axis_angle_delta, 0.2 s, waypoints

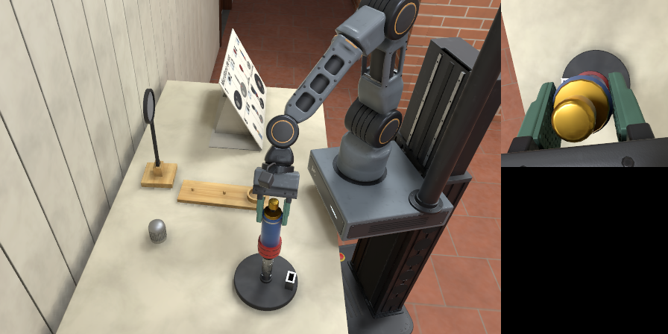R 399 243 1074, 19 55 -81, 94 -34 -1, 44. Base. Camera 596 815 1753, -18 -73 -66, -98 21 4

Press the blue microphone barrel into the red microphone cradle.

position: 0.0 -0.1 -0.9; rotation: -0.62 -0.74 -0.25 0.3; gripper: 3.4
base: 0.0 0.0 0.0
